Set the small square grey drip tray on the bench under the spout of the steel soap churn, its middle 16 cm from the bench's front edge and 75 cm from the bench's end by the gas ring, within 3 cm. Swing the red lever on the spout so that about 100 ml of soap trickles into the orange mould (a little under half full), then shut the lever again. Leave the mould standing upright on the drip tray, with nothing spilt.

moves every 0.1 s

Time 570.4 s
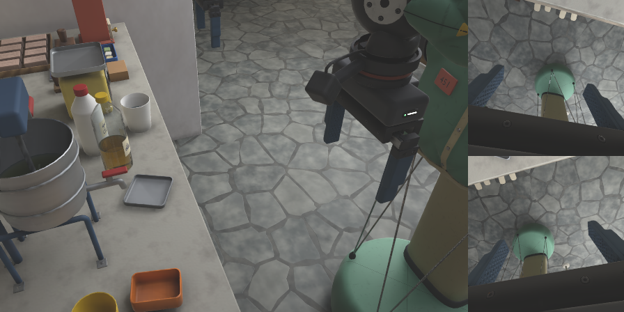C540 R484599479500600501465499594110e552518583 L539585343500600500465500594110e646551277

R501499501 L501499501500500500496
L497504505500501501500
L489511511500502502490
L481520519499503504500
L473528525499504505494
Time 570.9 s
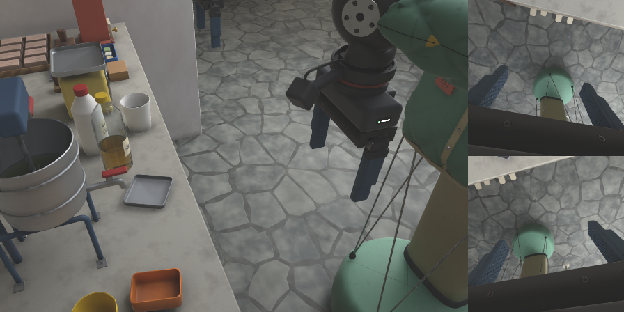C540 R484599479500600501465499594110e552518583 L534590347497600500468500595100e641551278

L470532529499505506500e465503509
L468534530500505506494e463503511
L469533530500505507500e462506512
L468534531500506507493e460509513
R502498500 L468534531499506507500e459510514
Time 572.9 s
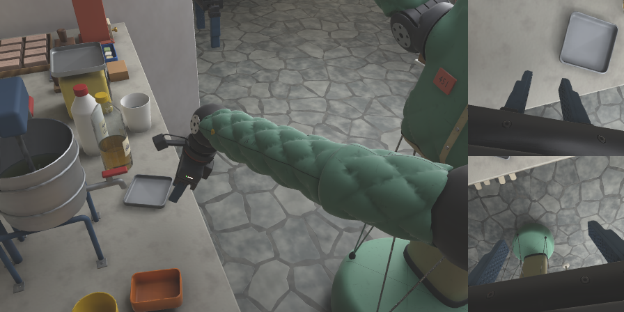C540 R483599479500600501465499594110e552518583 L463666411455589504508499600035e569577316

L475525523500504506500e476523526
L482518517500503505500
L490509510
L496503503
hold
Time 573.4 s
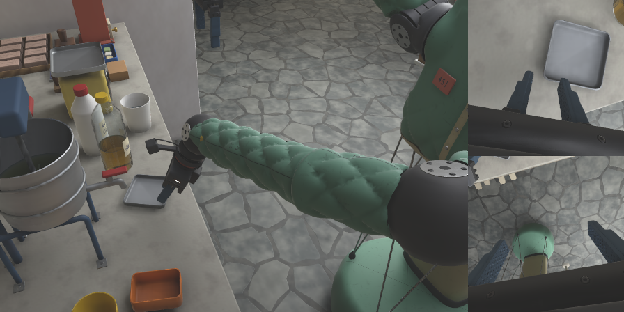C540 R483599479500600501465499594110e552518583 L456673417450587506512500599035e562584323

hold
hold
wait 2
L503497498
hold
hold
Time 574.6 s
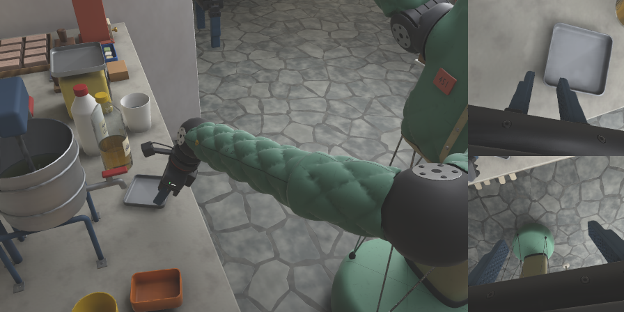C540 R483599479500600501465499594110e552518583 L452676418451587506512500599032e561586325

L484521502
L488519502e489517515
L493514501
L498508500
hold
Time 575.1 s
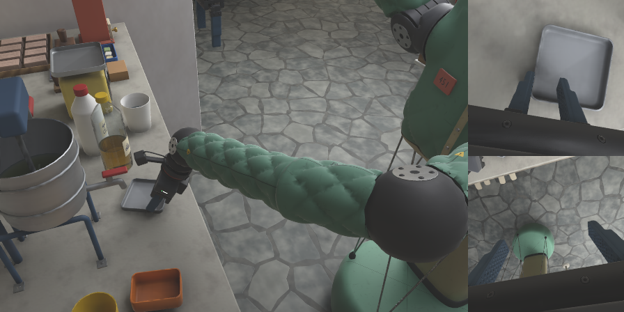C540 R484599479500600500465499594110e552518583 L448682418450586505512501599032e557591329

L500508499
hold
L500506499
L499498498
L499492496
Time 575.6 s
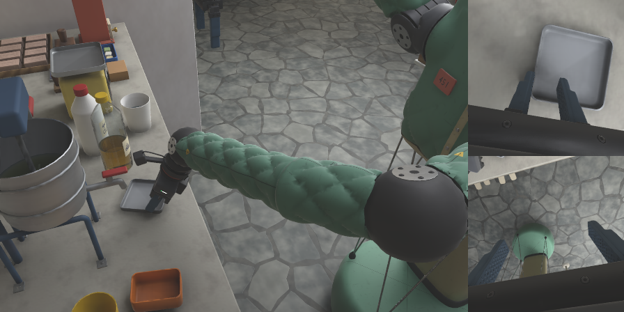C540 R483600479500600501465499594110e552518583 L447682418450587505512501599032e557591329

L498496491502499500500
L500505488502499500500
L501512491
L501512496e496511505
L501508500e495507507
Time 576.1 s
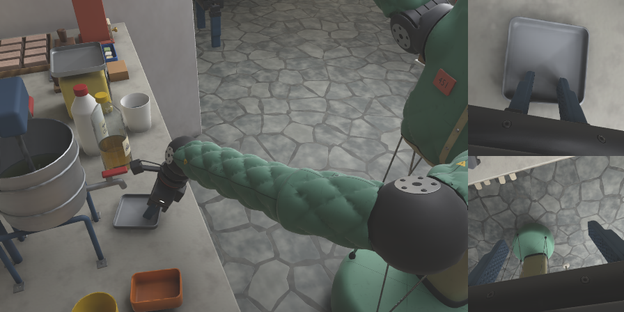C540 R484599479500600501465499594110e553518583 L446685414450586507511499599032e558593327

Le496511505
hold
L502508499
L502506499
L502498499
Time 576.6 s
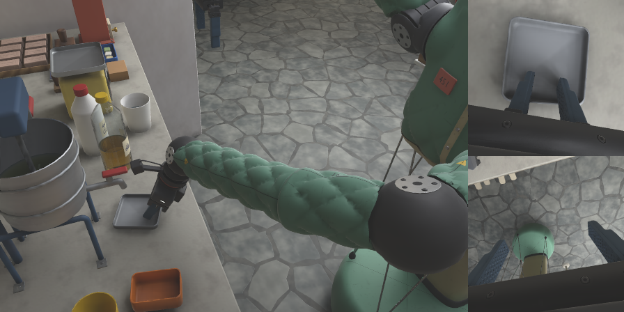C540 R483599479500600501465499594110e552518583 L446685414450586506511499599032e558593327

L501488496500499499500
L500483482500496499500e503495496
L500483468500493499500e506494491
L501497467500493499500e505502492
L502510475500494500500e501510497
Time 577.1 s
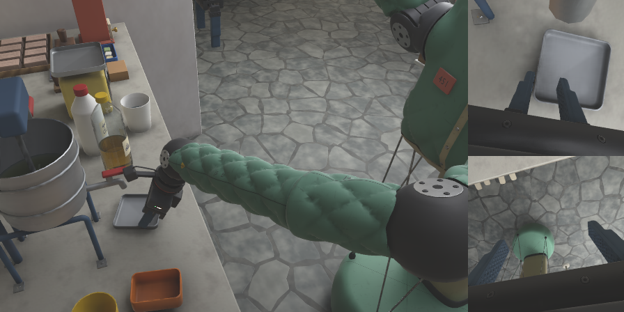C540 R484599479500600501465499594110e552517583 L445680404451587502504499600032e562590322

L501517487
L500515496
L501509500
hold
L502507499499500499500
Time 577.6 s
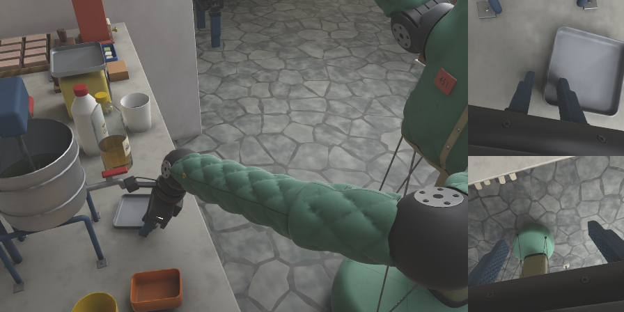C540 R484599479500600500465499594110e552518583 L445685401450587501501499600032e562592321

hold
L502507499499500499468
hold
hold
L501507499
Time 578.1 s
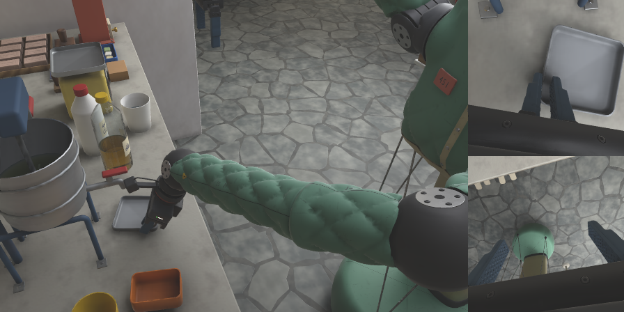C540 R484599479500600501465499594110e552518583 L446685400450587501500499600007e562593321

hold
hold
hold
hold
hold
L502499500500499499500
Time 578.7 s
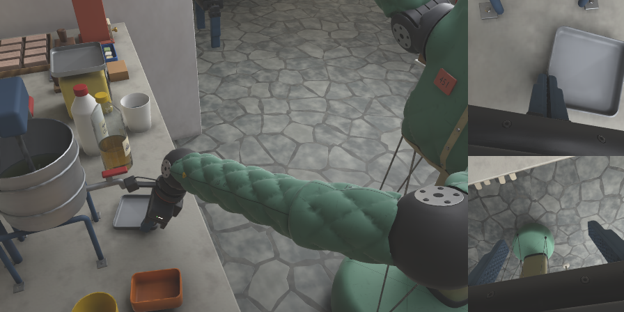C540 R483599479500600501465499594110e552518583 L445685400450587500500500600002e562592321

L502491498500497499500
L504489493500492499500
L507490488500487500500e498496503
L509494485500484501500e498498503
L508497485500484501500e497501504
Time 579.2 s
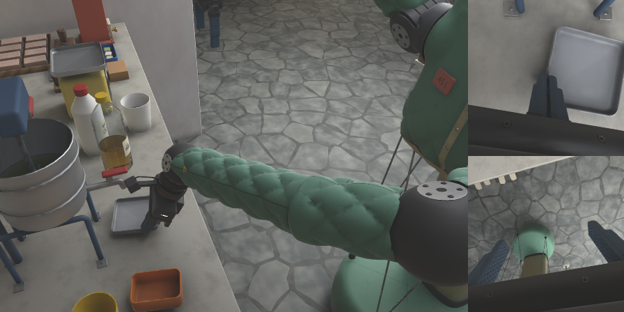C540 R483599479500600501465499594110e553517583 L447682396452587492483500599002e563589321

L507502486500485500500
L506505488500488500500
L504510493500493500500
L502512497500497500500
L502508499
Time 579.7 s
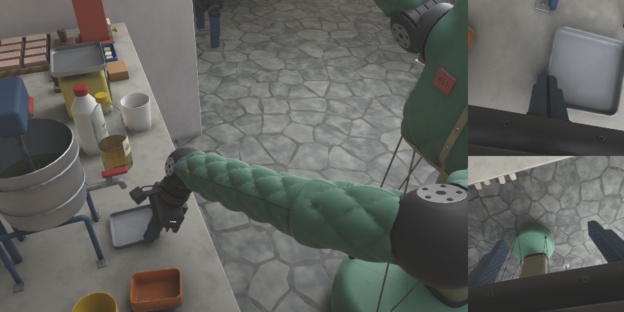C540 R483599479500600501465499594110e552518583 L449685392453587484466500594002e563590321

hold
hold
hold
L502507499500500499516
hold
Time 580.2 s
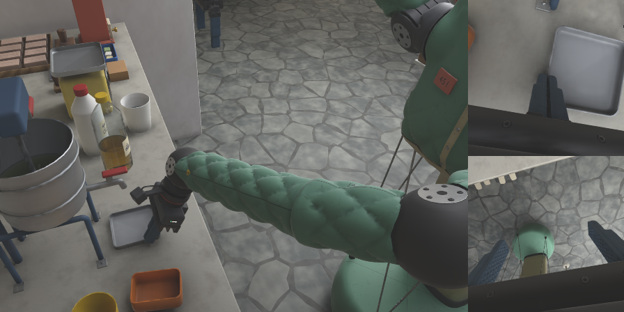C540 R483599479500600501465499594110e552518583 L449685392453587484466499594002e563591321

hold
L501507500
L502505500
L507497502
L513486503499501499505e501492500
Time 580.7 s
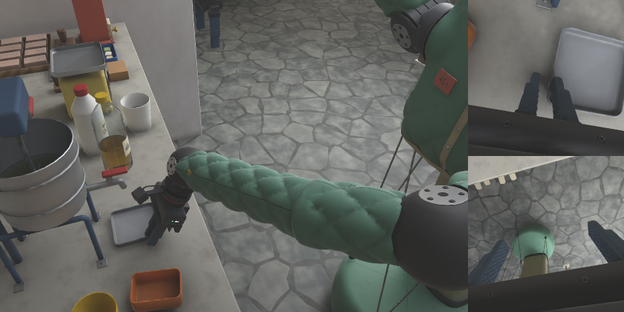C540 R483600479500600501465499594110e552518583 L451684392454587484466500594023e563591320

L520470501499501500500e507481494
L526460495500502501522e514477486
L528469480500504500500
L527483463500506500524
L524495453500508500500e532503464
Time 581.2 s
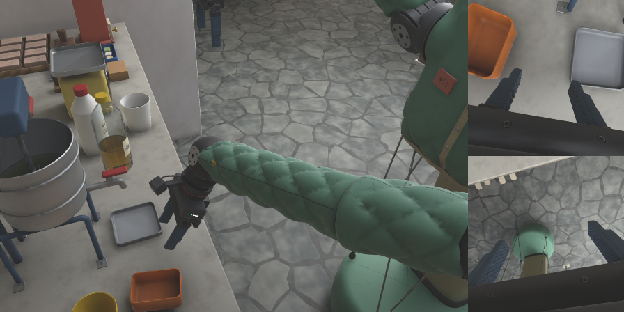C540 R484599479500600500465500594110e553518583 L463671382452587486472500596068e574581309

L522498450500508500523e534502465
L521499453500508499500e532501470
L520498458500507499510e531502473
L516498468500505500500
L512498477500504500500
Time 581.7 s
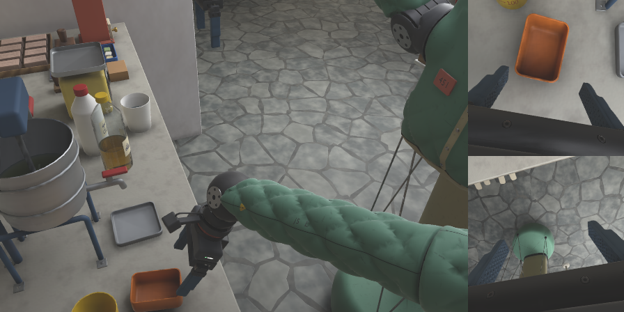C540 R483599479500600500465500594110e553518584 L473671361451587492485500599098e592580292

L507498488
R501499500
R501499500
hold
hold
L501498499
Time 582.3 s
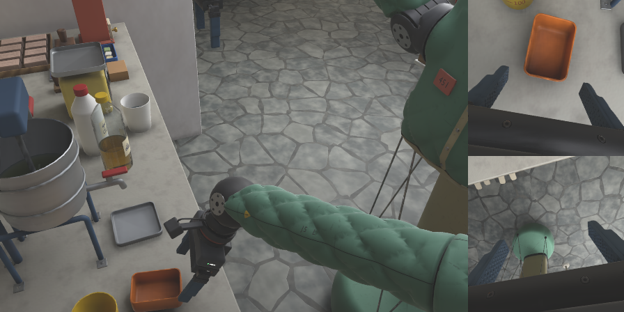C540 R483599479500600501465499594110e552518583 L473671359451587493486500599098e595581290

L497501498
R502498499 L490506498500500501500
L485512498500499501497
R501499499 L485517497500500501497e483514510
L488518497e485514509
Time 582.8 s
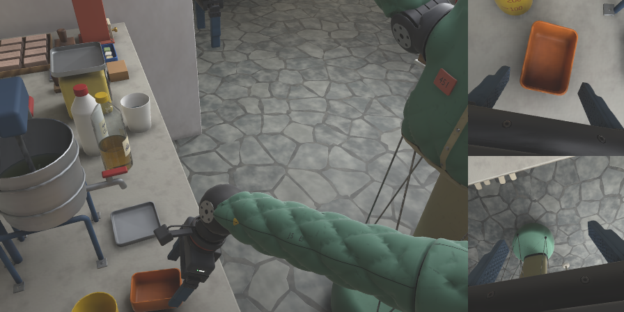C540 R483599479500600501465499594110e552518583 L468676358451587492485500599095e591584292

L491515498e486512509
L495510499
L499503500
hold
hold
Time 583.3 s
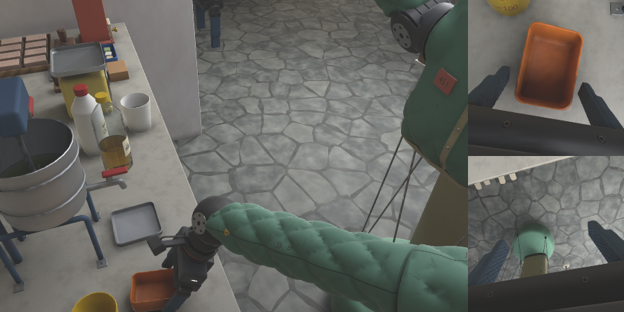C540 R484599479500600501465499594110e553518584 L465681358450586493486500599095e589587294

hold
L501499499500499500494
hold
L501498500500500500500
L501498500500500500494
hold
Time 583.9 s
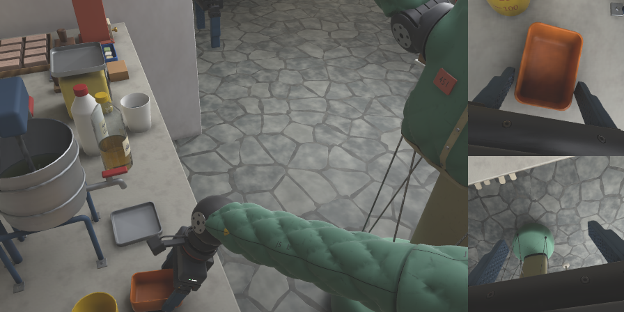C540 R483599479500600501465499594110e552518584 L465681358451587492485500599083e589587294

L502499499500500500494
hold
L502498499500500500494
L501498500
L501498500500500501494
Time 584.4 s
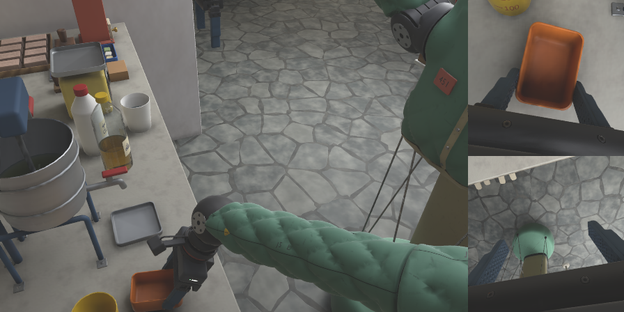C540 R483599479500600501465499594110e552518583 L465681358451587492485501599071e589586294

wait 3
L501499499500500500494
hold
hold
L504489500
L506480503
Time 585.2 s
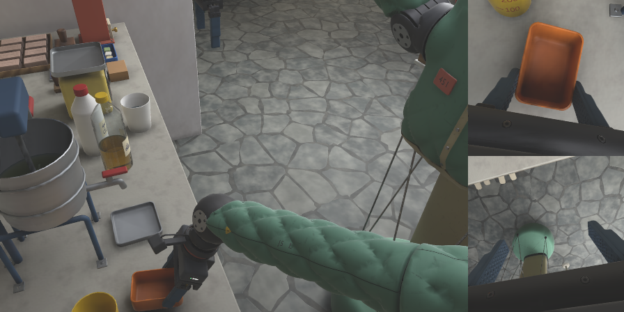C540 R483599479500600501465499594110e552518583 L465679358450586492485501599069e589586294

L500477515501498500500e490491510
L493484529501496500500
L485491539500495500500
R500499500 L481498541499495500500e462506534
L479502543499495500500e460505539
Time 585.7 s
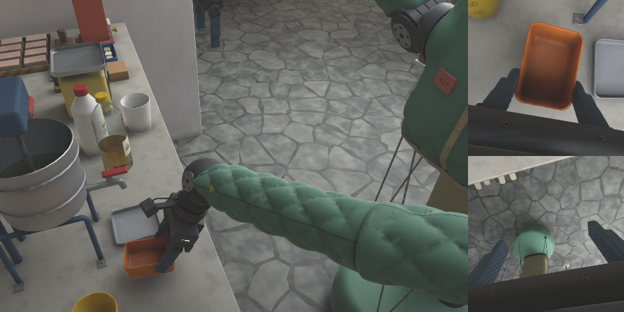C540 R483599479500600501465499594110e552518583 L458674375451587488478501598069e579583303

L480502543500494500500e462507540
L480501544501494500500e463511541
L480500543500494501500e465511542
L481500539500495501500e469511540
L483501536500496501500e472510539
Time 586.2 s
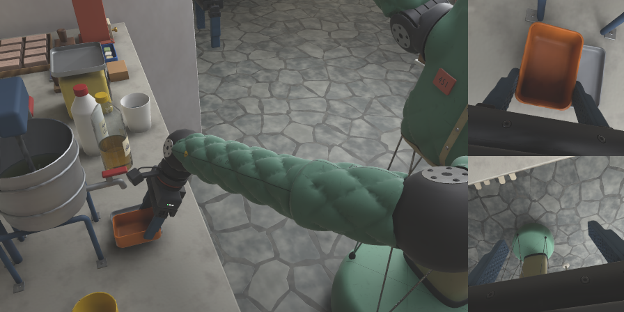C540 R483599479500600501465499594110e553518583 L447675397453587484468500595069e563585322

L487500529500496500500
L492500519
L496498508
L500498503
R502498498
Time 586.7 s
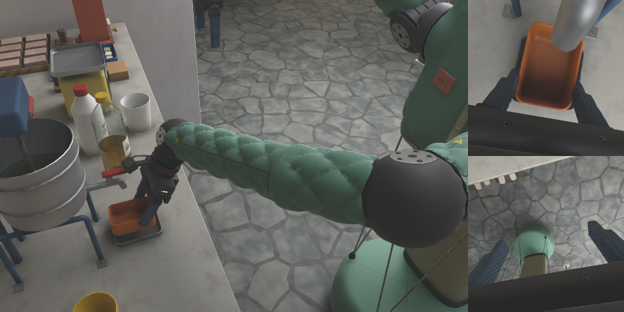C540 R483599479500600501465499594110e553517583 L444676404453587482465501594069e557586331

hold
L501499500
L502502503500499501500
L503506505500498501500
R502498500 L503509504500498500500
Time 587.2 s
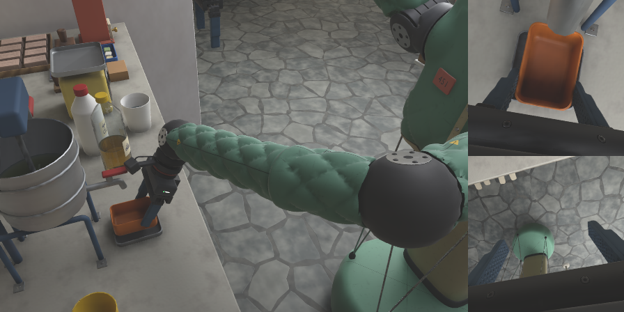C540 R483599479500600501465499594110e552517583 L444678406453586481464500593069e556587332

L502508501
L501505499
L501501499
hold
L502499500
L502499500500500500521
hold
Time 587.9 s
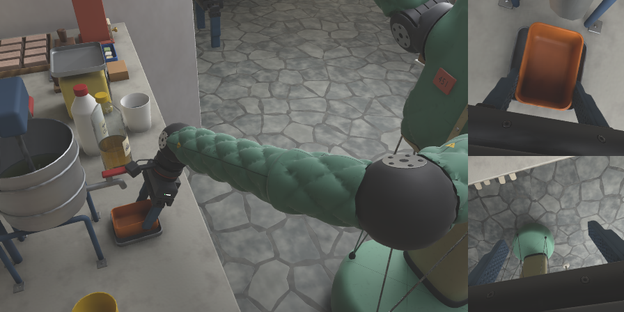C540 R483599479500600501465499594110e552517583 L444680406454587481463501593069e555589332

hold
hold
L502497500
L509492502e499499502
L519486506e502492499
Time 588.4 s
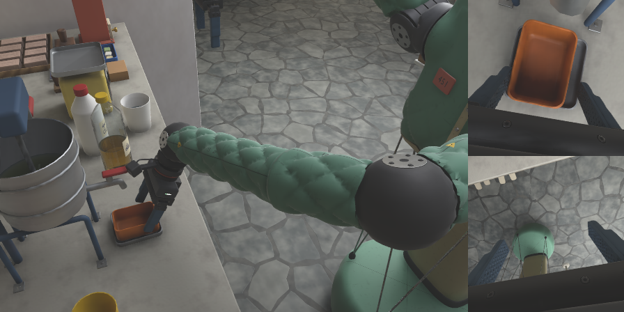C540 R483599479500600501465499594110e552517583 L445679406454587481463501593090e556588332

L529479509e504488496
L533472511500501501494e506485494
L527462508499501502500e507481494
L518454504499501504500e508478495
L504450498498501506494e507477498
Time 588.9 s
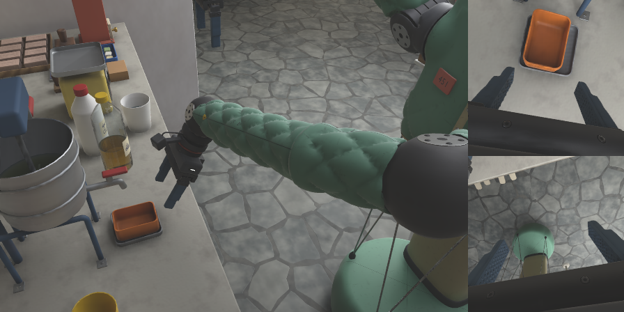C540 R484599479500600501465499594110e553518583 L458663411450585481464500593084e561576327

L494450493497501507500e506480499
L488448492497501508494e505480501
L484452491498500507500e504483502
L477459489499500505494e500490506
L471470487e495498509
